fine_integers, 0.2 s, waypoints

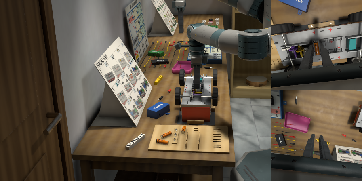R 488 -324 268, 0 0 -100, 35 94 0, 16. L 547 125 103, 0 0 -100, -35 -94 0, 23. Base. Camera 1076 1739 760, -14 -92 -36, -98 18 -6
48800,-32443,26788,-5620,-30891,2,1589,54694,12500,10332,-30907,5568,18,2257,0,0,0

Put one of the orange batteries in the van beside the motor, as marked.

48802,-32443,26798,-5631,-30894,12,1589,54747,12527,11338,-30914,5569,-17,2762,-8,6,2
